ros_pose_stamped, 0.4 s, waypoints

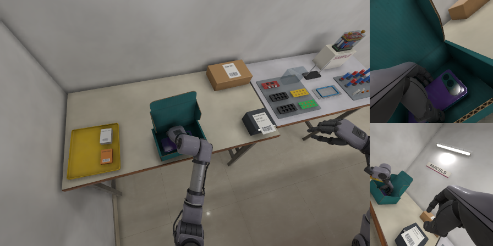R 556 -175 1074, 32 52 -79, 41 67 61, 10, tips 15 29 125, 22 64 126, 5 44 74, -11 40 66, -27 38 59. L 530 338 841, 0 3 -100, -87 -49 -1, 71, tips 15 -3 125, 24 -88 125, 5 -88 125, -14 -83 121, -35 -82 109. Base. Camera 195 296 1634, 48 3 -88, 17 -98 5
right_pose: {position: {x: 0.5561, y: -0.1746, z: 1.0738}, orientation: {x: 0.257, y: 0.910, z: 0.312, w: 0.088}}
right_gripper: {position: 0.0103}
right_thumb: {thumb_x: 0.0147, thumb_y: 0.0285, thumb_z: 0.1247}
right_index: {index_x: 0.0219, index_y: 0.0639, index_z: 0.1258}
right_middle: {middle_x: 0.0050, middle_y: 0.0437, middle_z: 0.0741}
right_ring: {ring_x: -0.0113, ring_y: 0.0402, ring_z: 0.0658}
right_little: {little_x: -0.0270, little_y: 0.0376, little_z: 0.0595}
left_pose: {position: {x: 0.5303, y: 0.3378, z: 0.8414}, orientation: {x: -0.864, y: 0.504, z: 0.009, w: 0.012}}
left_gripper: {position: 0.0705}
left_thumb: {thumb_x: 0.0151, thumb_y: -0.0027, thumb_z: 0.1246}
left_index: {index_x: 0.0242, index_y: -0.0880, index_z: 0.1254}
left_middle: {middle_x: 0.0050, middle_y: -0.0884, middle_z: 0.1252}
left_ring: {ring_x: -0.0140, ring_y: -0.0834, ring_z: 0.1213}
left_little: {little_x: -0.0355, little_y: -0.0824, little_z: 0.1092}
base: {forward: 0.0000, left: 0.0000, turn_left: 0.000}

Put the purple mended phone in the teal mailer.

right_gripper: {position: 0.0105}
right_thumb: {thumb_x: 0.0152, thumb_y: 0.0289, thumb_z: 0.1251}
right_index: {index_x: 0.0222, index_y: 0.0645, index_z: 0.1255}
right_middle: {middle_x: 0.0050, middle_y: 0.0436, middle_z: 0.0739}
right_ring: {ring_x: -0.0113, ring_y: 0.0402, ring_z: 0.0659}
right_little: {little_x: -0.0271, little_y: 0.0376, little_z: 0.0596}
left_pose: {position: {x: 0.5303, y: 0.3376, z: 0.8409}, orientation: {x: -0.864, y: 0.504, z: 0.007, w: 0.009}}
left_gripper: {position: 0.0736}
left_thumb: {thumb_x: 0.0156, thumb_y: -0.0013, thumb_z: 0.1254}
left_index: {index_x: 0.0244, index_y: -0.0902, index_z: 0.1253}
left_middle: {middle_x: 0.0050, middle_y: -0.0905, middle_z: 0.1252}
left_ring: {ring_x: -0.0141, ring_y: -0.0856, ring_z: 0.1212}
left_little: {little_x: -0.0355, little_y: -0.0839, little_z: 0.1092}
base: {forward: -0.0002, left: 0.0002, turn_left: 0.000}
